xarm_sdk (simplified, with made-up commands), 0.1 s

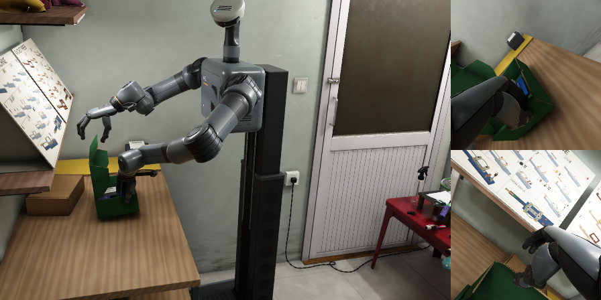R 568 -37 318, 26 -1 -96, 96 -3 26, 54, tips 17 11 124, 27 82 124, 6 82 125, -16 82 121. L 465 28 80, 15 -1 -99, 7 100 0, 4, tips 17 -35 124, 24 -54 124, 6 -55 124, -13 -56 120. Base. Camera 639 1490 807, -34 -88 -34, -94 35 4
right.set_servo_cartesian([568.3, -37.2, 317.5, 164.8, 0.0, 88.1])
right.set_gripper_position(479)
right.move_thumb(16.9, 11.4, 123.6)
right.move_index(26.7, 81.6, 124.4)
right.move_middle(5.6, 82.3, 124.7)
right.move_ring(-15.7, 82.0, 120.9)
left.set_servo_cartesian([464.6, 27.9, 80.3, 179.8, 8.6, 176.0])
left.set_gripper_position(32)
left.move_thumb(16.8, -34.6, 123.5)
left.move_index(24.2, -54.4, 124.5)
left.move_middle(5.6, -55.1, 124.3)
left.move_ring(-13.4, -56.5, 120.1)
base.move(0.0, 0.0, 0.0)

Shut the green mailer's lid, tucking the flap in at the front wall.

right.set_servo_cartesian([567.8, -36.9, 317.4, 164.8, 0.1, 88.0])
right.set_gripper_position(480)
right.move_thumb(16.8, 11.1, 123.5)
right.move_index(26.3, 81.9, 124.3)
right.move_middle(5.6, 82.4, 124.7)
right.move_ring(-15.4, 82.2, 120.9)
left.set_servo_cartesian([457.0, 28.5, 71.5, 180.1, 14.1, 176.1])
left.set_gripper_position(0)
left.move_thumb(21.3, -64.6, 110.4)
left.move_index(23.2, -38.3, 117.4)
left.move_middle(5.6, -45.1, 119.5)
left.move_ring(-13.6, -54.9, 119.5)
